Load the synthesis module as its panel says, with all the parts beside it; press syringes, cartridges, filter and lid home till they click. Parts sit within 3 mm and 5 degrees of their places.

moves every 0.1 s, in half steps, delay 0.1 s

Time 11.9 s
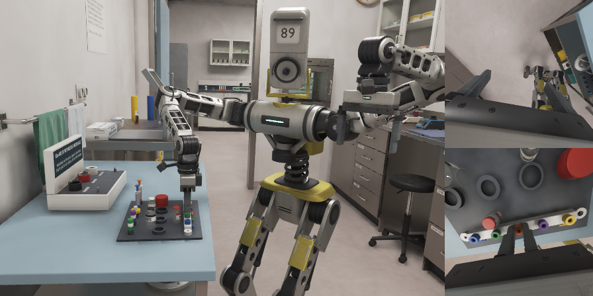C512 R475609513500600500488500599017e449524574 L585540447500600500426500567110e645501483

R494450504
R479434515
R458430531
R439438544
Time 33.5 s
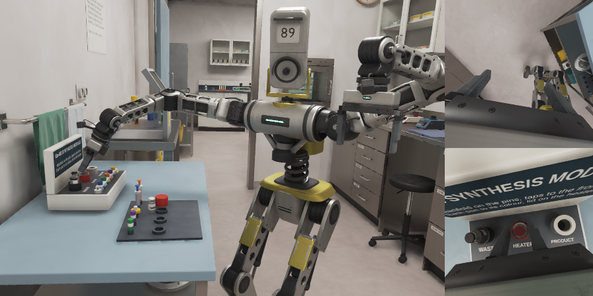C512 R373590558451587493486500599036e445528616 L585540447500600500426500567110e645501483

R502496500
R508478501
R518460497
R543460483500496500500
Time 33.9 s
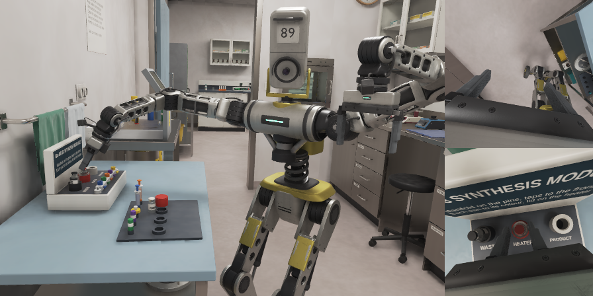C512 R374587558451587493486500599036e445527617 L585540447500600500426500567110e645501483

R568472468500494500500
R583488457500492500500
R587502451500490500500
R587510449500490500500e499488486
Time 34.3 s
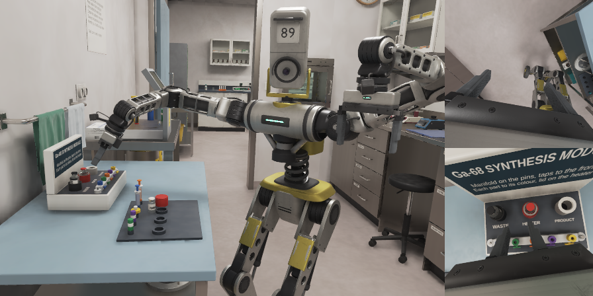C512 R389582550451586490481500598036e446525621 L585540447500600500426500567110e645501483

R587510449500490500500
R589508449500490498500
R589508449500490498500
R587508447500492500500
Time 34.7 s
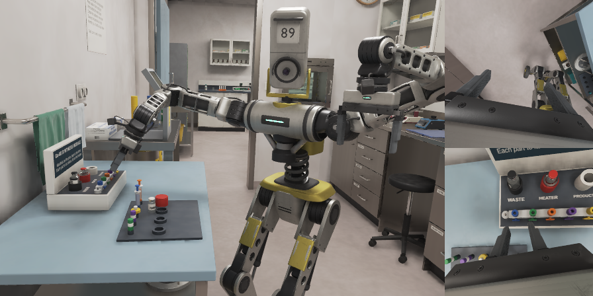C512 R409584539452586487473500596036e446523618 L585540447500600500426500567110e645501483

R587508447500492500500e497482452
R587508449500490498500e499480448
R585508451500490498500
R579512457500490500500
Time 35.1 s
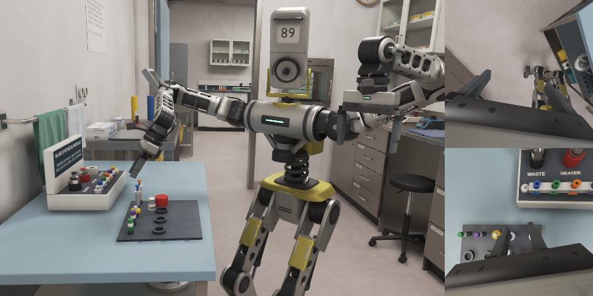C512 R429586528453587483467500594036e445520607 L585540447500600500426500567110e645501483

R566518462500492500500
R548532471
R531546482500496498500
R517546491e500514476
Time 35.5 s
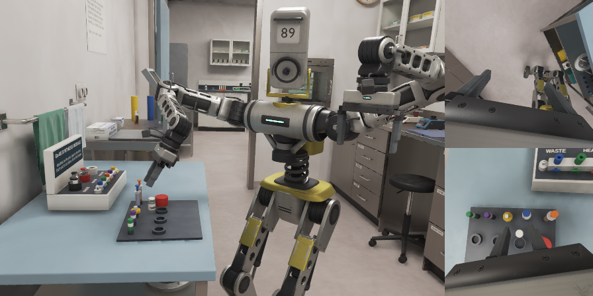C512 R442591520453587481463500593036e445520596 L585540447500600500426500567110e645501483

R504534498
R500518500
hold
hold
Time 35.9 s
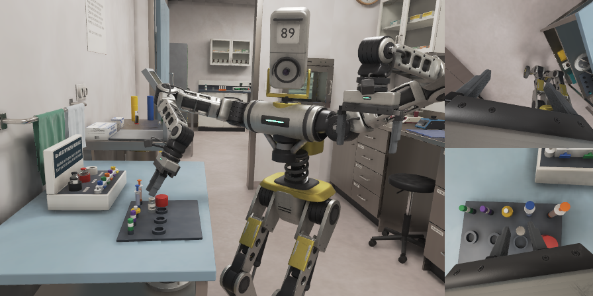C512 R443598520454587481461500592036e445523593 L585540447500600500426500567110e645501483

hold
R500512500
R500524500
R500526500
R500520500
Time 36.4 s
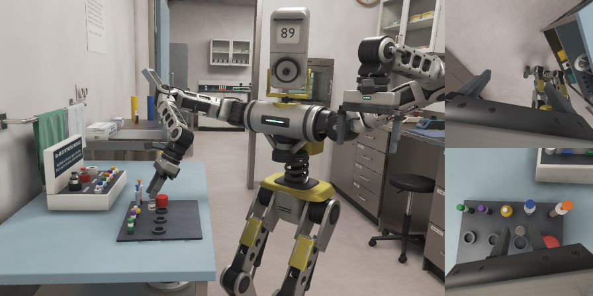C512 R443600520454587481462500592036e445524592 L585540447500600500426500567110e645501483

R500512500
hold
hold
R500498500500500500464
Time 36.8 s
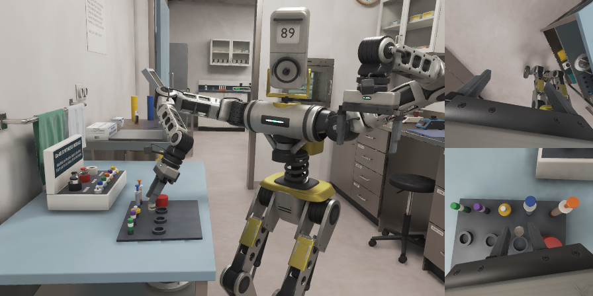C512 R443603520454587481462500592036e444526591 L585540447500600500426500567110e645501483

hold
hold
hold
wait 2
R500478500
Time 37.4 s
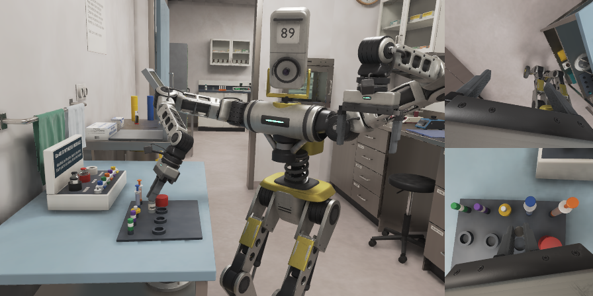C512 R443603520454587481462500592018e444525591 L585540447500600500426500567110e645501483

R500452500
R500426500e507462516
R498410502e509456523
R496404504e510458525
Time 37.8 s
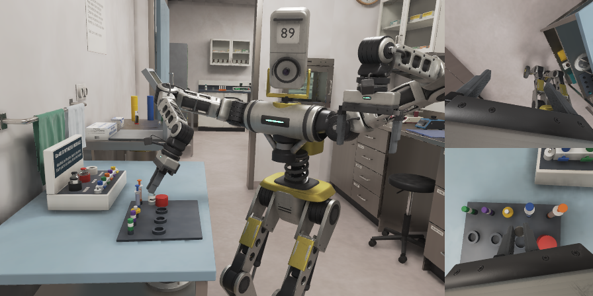C512 R443593520454587481462500592018e445521594 L585540447500600500426500567110e645501483

R485410511500502500500e510464531
R460432534500506500500
R436460554500508500500
R426476563500508500500
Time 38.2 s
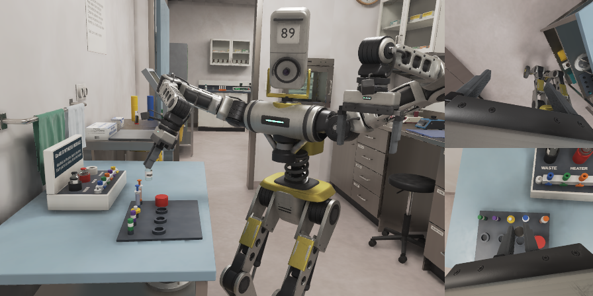C512 R439574523454587482463500593018e447514602 L585540447500600500426500567110e645501483

R424482565502510502500
R424484565502510502500
R422488565500510500500e508518559
R422490565500510500500e511514555
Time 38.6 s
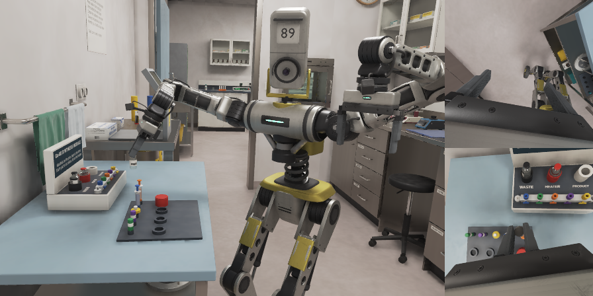C512 R422570537452587485470500595018e447518618 L585540447500600500426500567110e645501483

R424492565500510502500
R424496565500510502500
R424502567500510500500
R424506565500508500500
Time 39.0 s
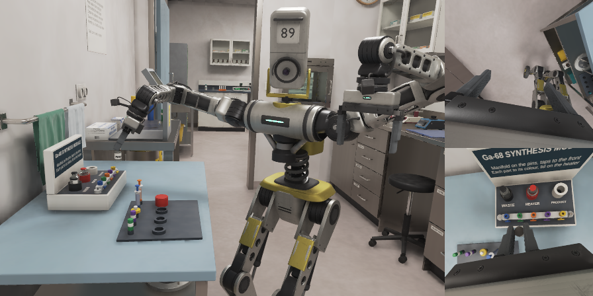C512 R405568552451587488477500597018e449523629 L585540447500600500426500567110e645501483

R424508565500508500500
R424510565500510502500
R424512565500510502500
R426514561502510500500e502500502
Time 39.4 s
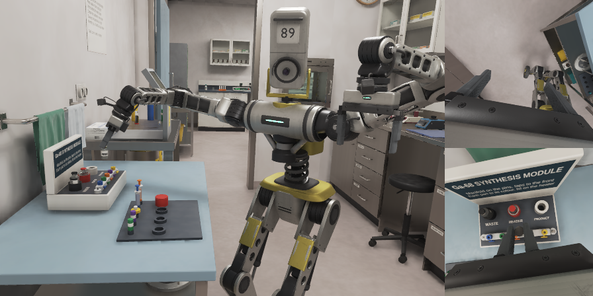C512 R388570567451587491484500599018e450527634 L585540447500600500426500567110e645501483

R432516558502508500500
R447524545500506502500
R464538532
R481538517500502500500
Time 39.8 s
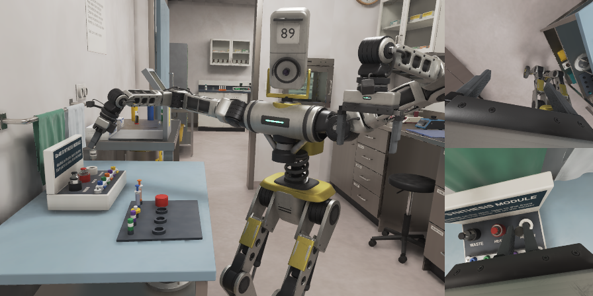C512 R373574579451587495490500599018e450528634 L585540447500600500426500567110e645501483

R494532506500502500500
R500518500
hold
hold
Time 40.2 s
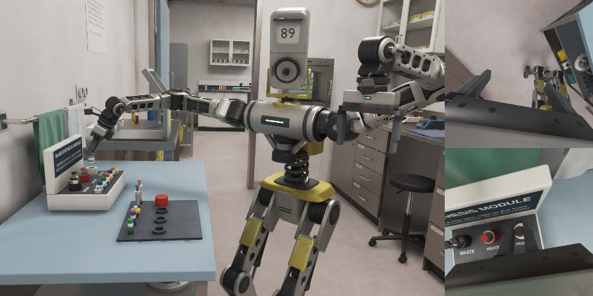C512 R371581581450587496491500600018e450530634 L585540447500600500426500567110e645501483

hold
R502506498
R502512498
R500518500
R500522500
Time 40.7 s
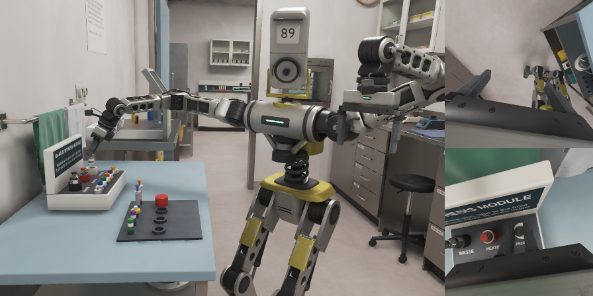C512 R371582581450587495491500600018e450530634 L585540447500600500426500567110e645501483

R500526500
R500526500
R500522500
R500516500
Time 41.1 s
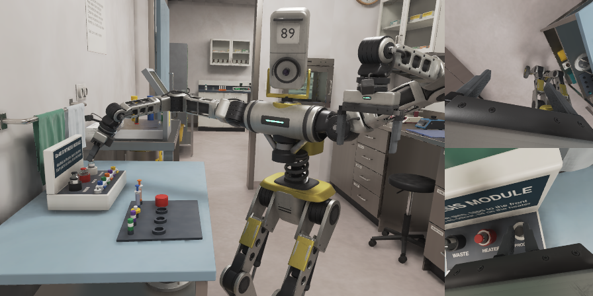C512 R371587581450587496491500600018e450531634 L585540447500600500426500567110e645501483

R502510500
hold
R500500500
hold
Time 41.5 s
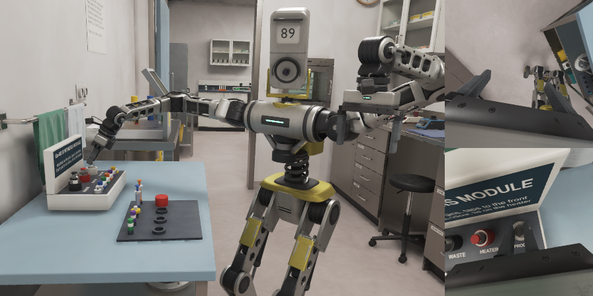C512 R371590581450587495491500600018e450532634 L585540447500600500426500567110e645501483

R500500500500500500518
hold
hold
hold
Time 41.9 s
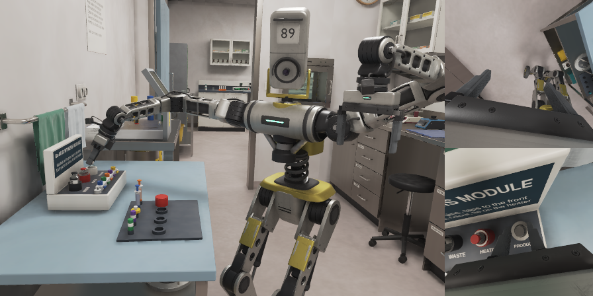C512 R371590581450587495491500600036e450532634 L585540447500600500426500567110e645501483

R500496500
R508476499
R518458493
R538458470500496500500
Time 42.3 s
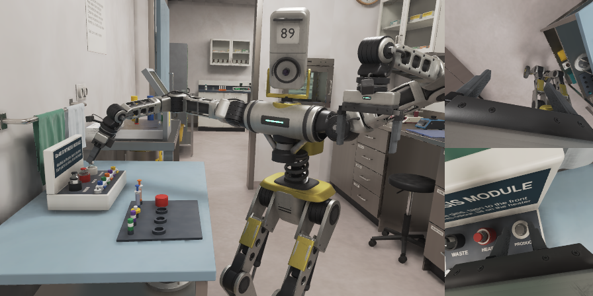C512 R372586581450587495491500600036e450532634 L585540447500600500426500567110e645501483

R554470443500492502500
R563484426500492502500
R565494420500492502500
R565502418500490500500
